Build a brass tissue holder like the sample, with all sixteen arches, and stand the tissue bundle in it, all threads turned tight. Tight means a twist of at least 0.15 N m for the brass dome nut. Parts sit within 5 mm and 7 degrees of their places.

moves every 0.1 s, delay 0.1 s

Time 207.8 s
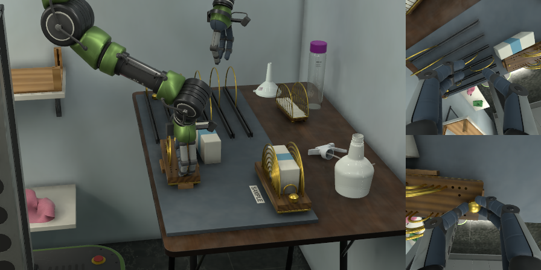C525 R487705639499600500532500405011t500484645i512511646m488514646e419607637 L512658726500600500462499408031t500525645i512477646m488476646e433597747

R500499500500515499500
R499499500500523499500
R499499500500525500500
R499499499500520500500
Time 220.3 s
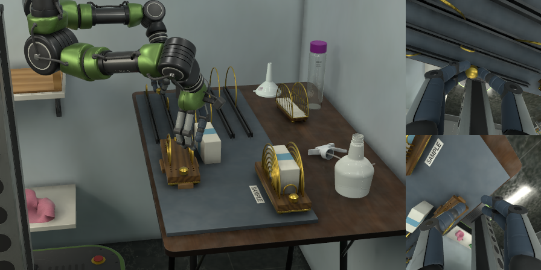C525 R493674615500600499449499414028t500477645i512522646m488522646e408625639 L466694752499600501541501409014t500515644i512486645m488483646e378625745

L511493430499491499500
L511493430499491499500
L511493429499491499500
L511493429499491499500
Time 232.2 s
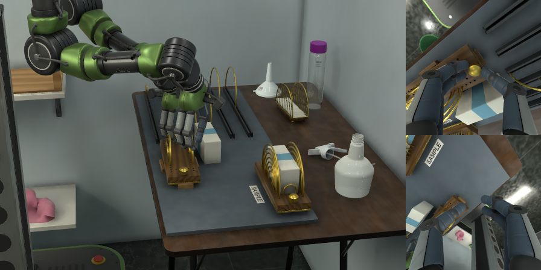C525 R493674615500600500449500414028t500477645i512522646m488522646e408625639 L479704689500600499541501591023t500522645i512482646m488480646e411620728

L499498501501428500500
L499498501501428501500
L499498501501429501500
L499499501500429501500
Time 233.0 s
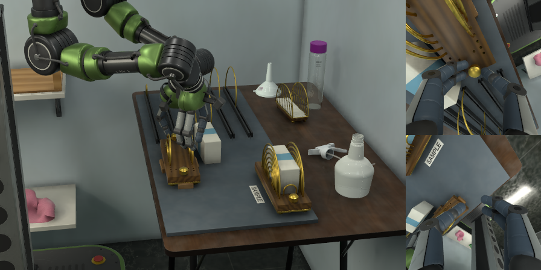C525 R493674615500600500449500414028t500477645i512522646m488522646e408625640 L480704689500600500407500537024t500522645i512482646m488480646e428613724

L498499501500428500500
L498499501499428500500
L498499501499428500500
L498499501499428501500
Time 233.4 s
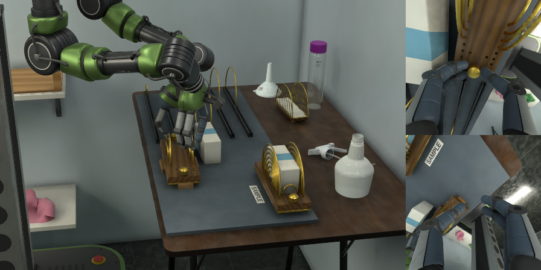C525 R493674615500600500449500414028t500477645i512522646m488522646e408625639 L480704689501600501409501459022t500521645i512482646m488480646e423617732

L498499501499428501500
L498499501499428500500
L498499501499429500500t500501500
L498499501499430499500
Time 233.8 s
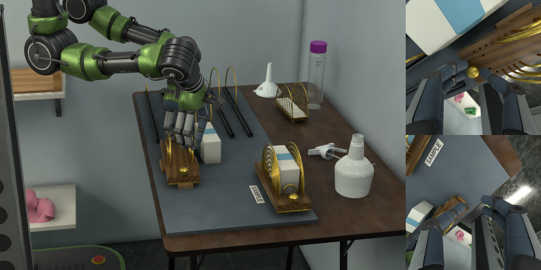C525 R493674615500600500449500414028t500477645i512522646m488522646e408625639 L480704689499600501467501406021t500520644i512482646m488480646e410622739

L498499501499433499500
L499499500499437499500t500501501i500498500m500499500
L499499499499444499500t500501501i500497501
L500499498499452499500
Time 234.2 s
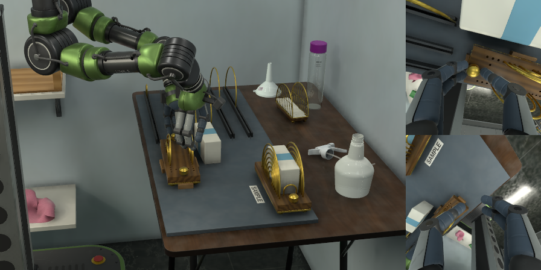C525 R493674615500600500449500414028t500477645i512522646m488522646e408625639 L479704690499600501541501409023t500521645i512482646m488480646e399625744

L499499499499468499500t500501500m500499500
Li500499500
Li500499500
Li500499500
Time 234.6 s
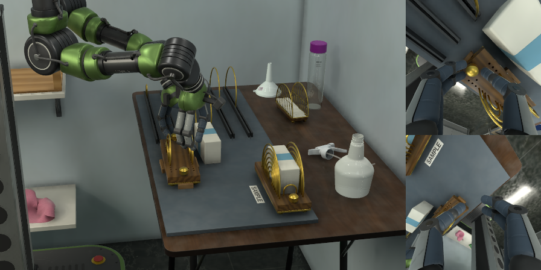C525 R493674615500600500449500414028t500477645i512522646m488522646e408625639 L480704689500600500575500434026t500522645i512480646m488479646e395625745

hold
hold
L499501501500507500500t500496500i500504500m500505500
L498501502500516500500
L499501502500528500500t500496500i500505500
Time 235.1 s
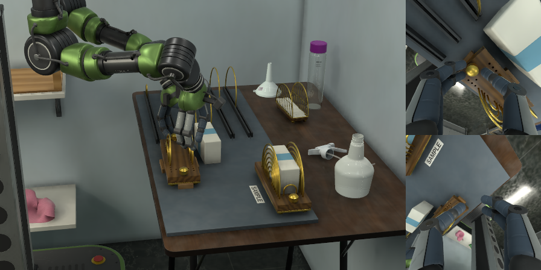C525 R493674615500600500449500414028t500477645i512522646m488522646e408625639 L480704689500600500575500434025t500522645i512480646m488480646e395625745

L499500501500537500500t500499500i500501500m500501500
L500500500500546500500t500496499i500503499m500503499
L499499500500552500500t500490497i500506498m500507498
L499499500499559500500t500485494i500510496m500511496
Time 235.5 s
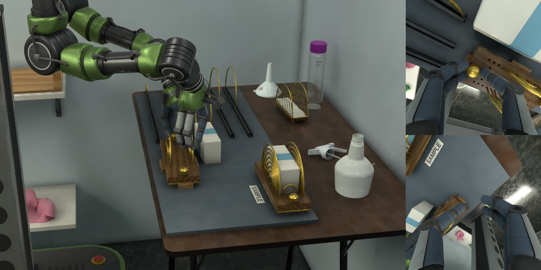C525 R493674615500600500449500414028t500477645i512522646m488522646e408625639 L479704689499600500547501412019t500519645i512484646m488484646e398625744

L499499500499565500500t500485494
L500499501499569500500t500485494i500510497m500509497
L500498501499571500500
L500498501499571501500i500509497
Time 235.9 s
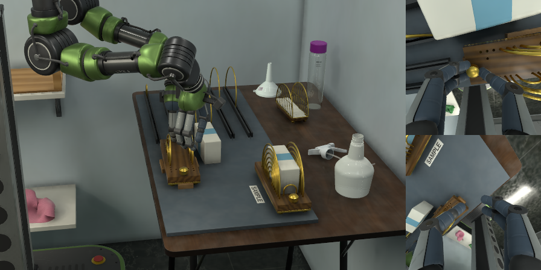C525 R493674615500600500449500414028t500477645i512522646m488522646e408625639 L479704689500600501480501402013t500517644i512487645m488487645e407623740

L500498501500571501500
L500498501500571501500
L500498501500572500500
L500498501500572500500t500487495i500507497m500508497
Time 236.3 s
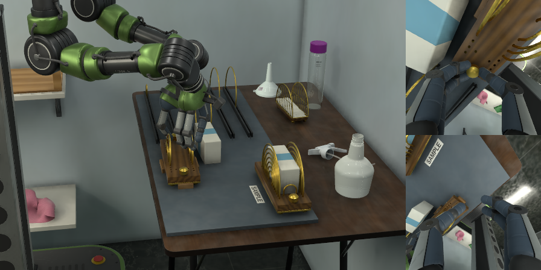C525 R493674615500600500449500414028t500477645i512522646m488522646e408625639 L479704689500600500416500446013t500517644i512487645m488487646e420619734

L500498501501572500500
L500498500501571500500
L500498500501571500500
L500498500501572500500
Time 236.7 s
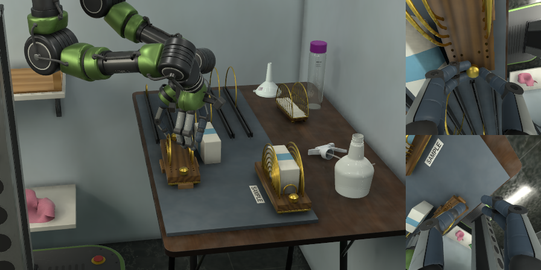C525 R493674615500600500450500414028t500477645i512522646m488522646e408625639 L479705689500600499402501522013t500517644i512487645m488487645e428614726

L500498500501572500500
L500498500501572499500
L500498500501572499500
L500498500501572498500
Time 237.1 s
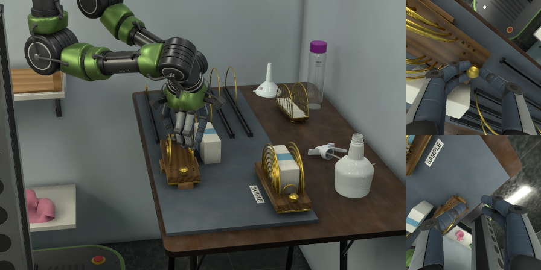C525 R493674615500600500450500414028t500477645i512522646m488522646e408625640 L479705689499600499447501585013t500517645i512487645m488487645e425614722

L500498500501572498500
L500498499501572498500
L500498499501573498500
L500498499500573498500
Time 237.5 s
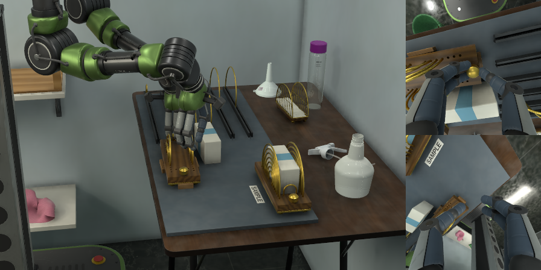C525 R493674615500600500449500414028t500477645i512522646m488522646e408625640 L479705690499600499523501597013t500517645i512487645m488487645e414619726

L500498500500572498500
L499498500499571498500
L499498500499568498500
L499498500499563498500
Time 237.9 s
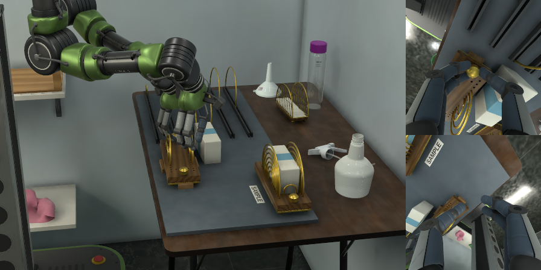C525 R493674615500600500449500414028t500477645i512522646m488522646e408625639 L479705690498600500586502551013t500517645i512487645m488487645e403623736

L499498500499557498500
L499497500499548498500
L500497500499539498500
L500497500499526498500
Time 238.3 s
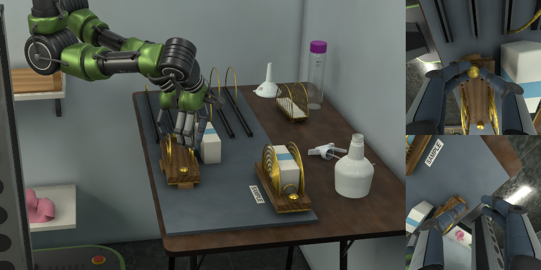C525 R494674615500600500449500414028t500477645i512522646m488522646e408625639 L479705689498600500599502488013t500517645i512487645m488487645e397625742

hold
hold
hold
hold
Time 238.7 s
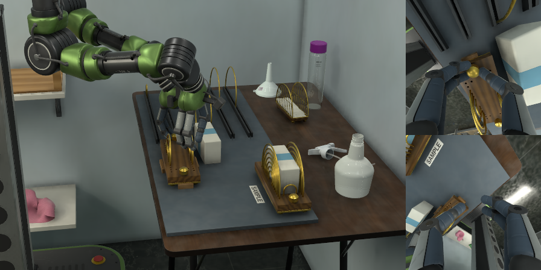C525 R493674615500600500449500414028t500477645i512522646m488522646e408625639 L479705689499600500594501466013t500517645i512487645m488487646e396625744

Lt500489496i500505498m500506497
L499498500500495499500t500495498i500503499m500503499
L499498500500485499500t500501500i500501500m500501500
L498498500500471500500t500502500i500499500m500499500
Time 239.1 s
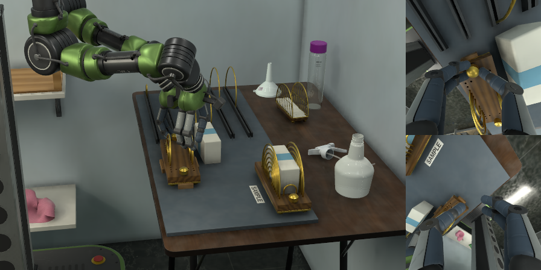C525 R493674615500600500449500414028t500477645i512522646m488522646e408625639 L479704689500600500595500468014t500517645i512486645m488486646e395625744

L499498500500456500500t500502500i500497500m500498500
L499499500500445500500t500503500i500496500m500497500
L500499500500436499500
L500499500500431499500
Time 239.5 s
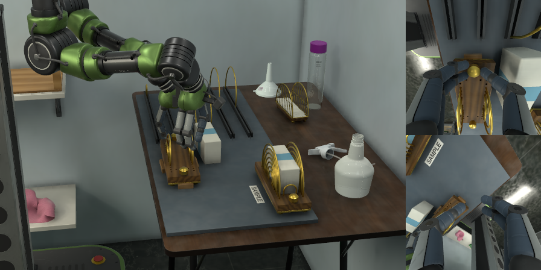C525 R493674615500600500449500414028t500477645i512522646m488522646e408625639 L479704689499600500599501516021t500521645i512483646m488484646e398625741

L500499500501429499500t500499500i500498500m500497500
L500499500501428499500t500500501i500497500m500497500
L500499500501428499500i500497501m500497501
L500498500501428500500t500501500m500498500
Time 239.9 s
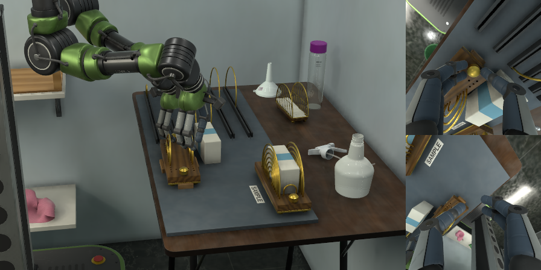C525 R493674615500600500449500414028t500477645i512522646m488522646e408625639 L479704689500600499558501581024t500522645i512481646m488481646e407622732

L500498501501428501500m500498500
L499498501501428501500i500499500
L499499502501428501500
L499499502501429501500
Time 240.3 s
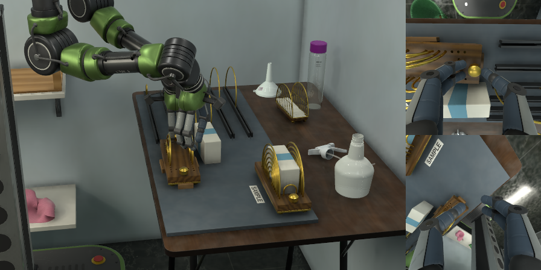C525 R493674615500600500449500414028t500477645i512522646m488522646e408625639 L479704689501600499481501598027t500523645i512479646m488479646e419617724

L500498502500429501500
L499498502500429500500
L499498502500428500500
L499499502500428501500
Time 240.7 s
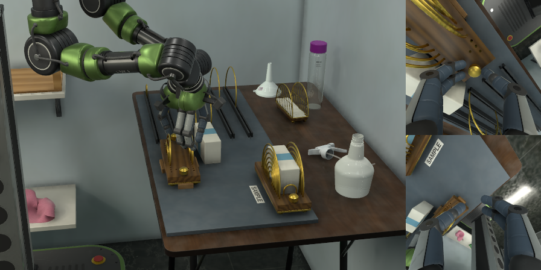C525 R493674615500600500449500414028t500477645i512522646m488522646e408625640 L480704689501600500417501555027t500523645i512479646m488479646e427613723

L499499501500428501500
L499499501500428501500
L499499501500428501500
L498499501499428501500
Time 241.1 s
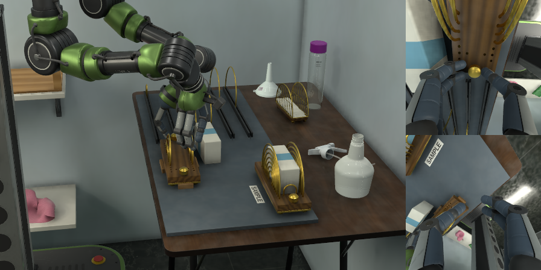C525 R493674615500600500449500414028t500477645i512522646m488522646e408625640 L480704689500600501402501478027t500523645i512479646m488478646e426615729

L498499501499428500500
L497499501499428500500
L498499501499428500500
L497499501499428500500
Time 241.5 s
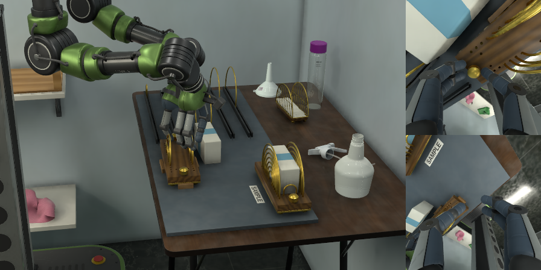C525 R493674615500600500449500414028t500477645i512522646m488522646e408625639 L480704689500600501449501414027t500523645i512479646m488478646e416621737

L498499501499429500500
L498499501500431499500
L499499500500435499500
L499499499499441499500
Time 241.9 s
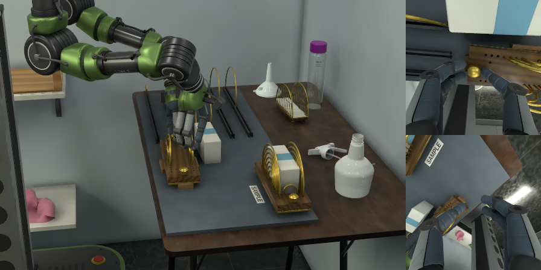C525 R493674615500600500449500414028t500477645i512522646m488522646e408625639 L479704690499600501525501403027t500523645i512479646m488478646e402624742

L499499499499448498500
L499499498499460498500
L499499499499475499500
hold
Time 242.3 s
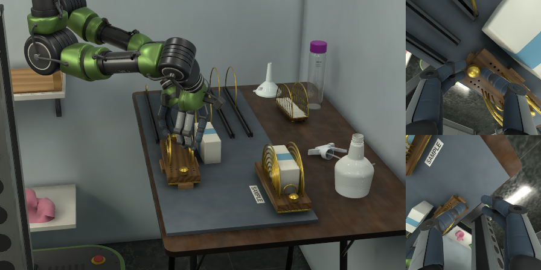C525 R493674615500600500449500414028t500477645i512522646m488522646e408625639 L479704689500600500572500431027t500523645i512479646m488478646e396625745

hold
hold
hold
L499500501500508500500t500496500i500504500m500504500
L499500501500517500500
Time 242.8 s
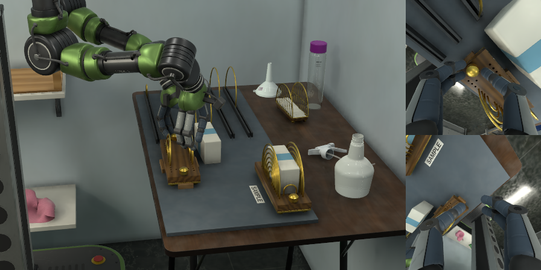C525 R493674615500600500449500414028t500477645i512522646m488522646e408625639 L479704689500600500577500436027t500523645i512479646m488478646e395625745

L499500501500529500500t500496500i500504500m500504500
L499499500500537500500t500498500i500501500m500501500
L499499500500546500500t500496498i500502499m500502499
L499499500499552500500t500491496i500506498m500506498
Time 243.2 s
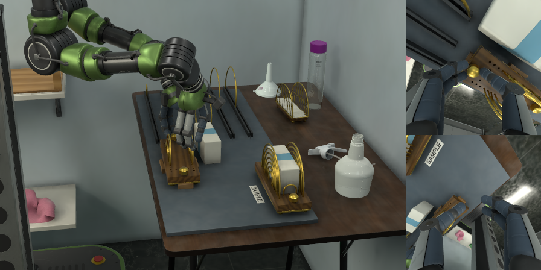C525 R493674615500600500449500414028t500477645i512522646m488522646e408625639 L479704690499600500558501418020t500520646i512482646m488482646e397625744

L500499500499559500500t500486494i500510496m500510496
L500499500499565500500t500486494i500509497m500509497
L500498500499569500500t500486495
L500498501499571500500
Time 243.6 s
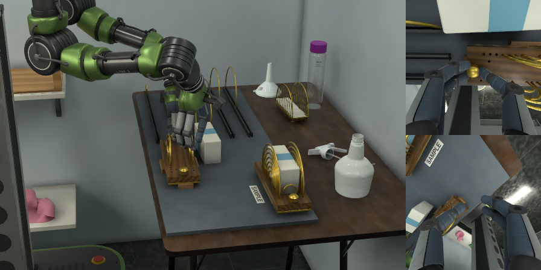C525 R493674615500600500449500414028t500477645i512522646m488522646e408625639 L479705689500600501499501400014t500517644i512487645m488486645e404624741

L500498501499571501500m500508497
L500498501500571501500
L500497501500571501500
L500497501500572500500
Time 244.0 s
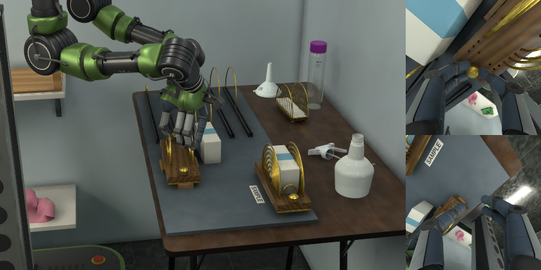C525 R493674615500600500449500414028t500477645i512522646m488522646e408625639 L479705689500600500429500430013t500516644i512487645m488486645e418620736

L501497501500572500500
L501497501501572500500
L501497501501571500500
L501497500501571500500
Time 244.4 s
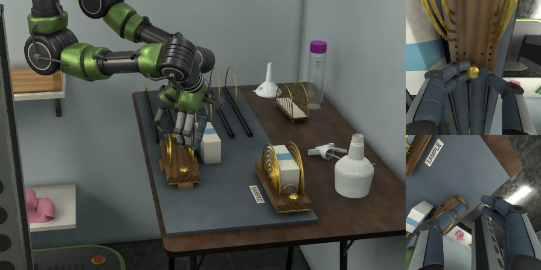C525 R493674615500600500450500414028t500477645i512522646m488522646e408625639 L479705689501600499400501503013t500517644i512487645m488486645e427615728

L501497500501572500500
L501498500501572499500
L501498500501572499500
L501497500501572499500
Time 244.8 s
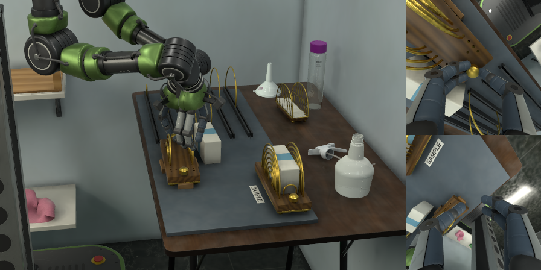C525 R493674615500600500450500414028t500477645i512522646m488522646e408625640 L479705689499600499432501573013t500517644i512487645m488486645e426614722

L501497500501572499500
L500497499501572498500
L500497499501572498500
L500497499500572498500
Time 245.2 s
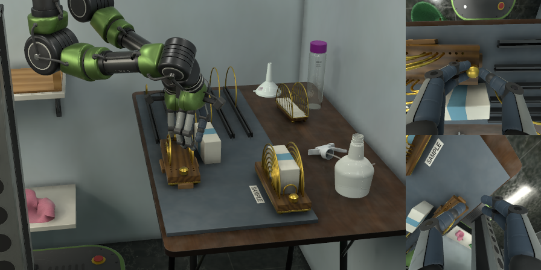C525 R493674615500600500450500414028t500477645i512522646m488522646e408625640 L479705690499600499504501600013t500517644i512487645m488486645e417618725

L500497499500573498500
L500497499500572498500
L500497499500571498500
L500497499499568498500
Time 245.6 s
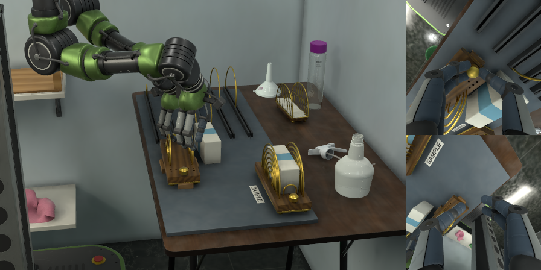C525 R493674615500600500449500414028t500477645i512522646m488522646e408625639 L479705690498600500574502567013t500517644i512487645m488486645e406623733

L499497499499563498500
L499497500498557497500
L500497500498549497500
L500497500498540497500
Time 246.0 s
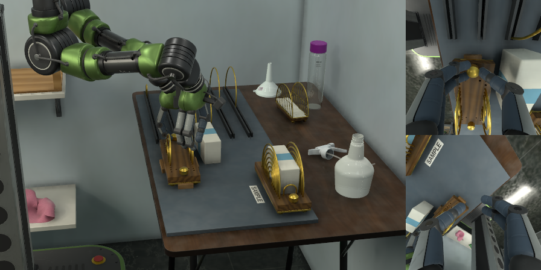C525 R494674615500600500449500414028t500477645i512522646m488522646e408625639 L479705689498600501600502501013t500517644i512487645m488486645e398625741

L500497500499526498500
hold
hold
L500497500
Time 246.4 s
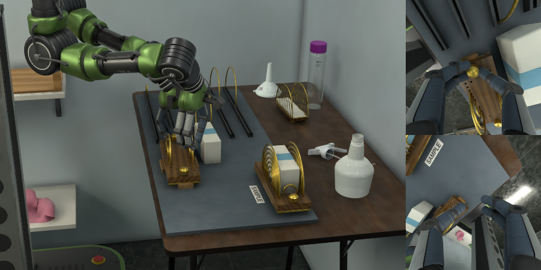C525 R493674615500600500449500414028t500477645i512522646m488522646e408625639 L479705689499600500594501467013t500517644i512487645m488486645e395625744

hold
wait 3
L499495500
hold
hold
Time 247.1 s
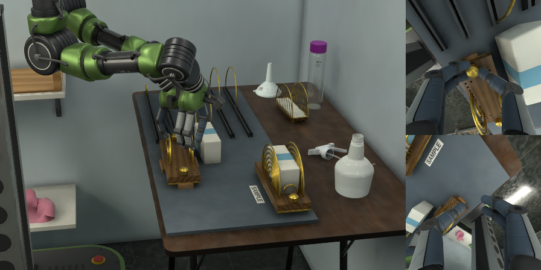C525 R493674615500600500449500414028t500477645i512522646m488522646e408625639 L479705689500600500594500466013t500516644i512486645m488485645e395625744

hold
hold
L499497501500490500500t500493497i500504498m500505498
L499497501500478500500t500499500i500501500m500501500
